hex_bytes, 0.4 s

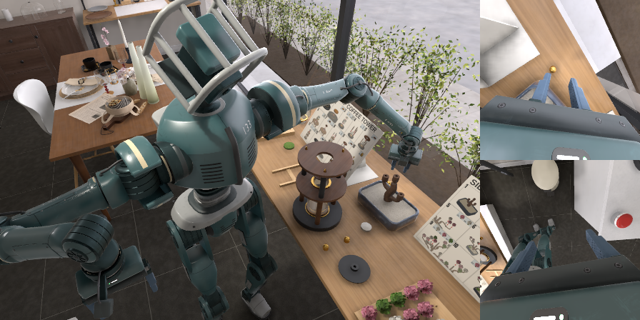R -272 622 301, 0 100 0, -87 0 -49, 97. L 603 937 971, 11 97 22, 90 0 -44, 36. Base. Camera 1053, -4 66 75, 100 7 0

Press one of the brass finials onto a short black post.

8008008008008008001EC8077EE893800800800AC3800800800
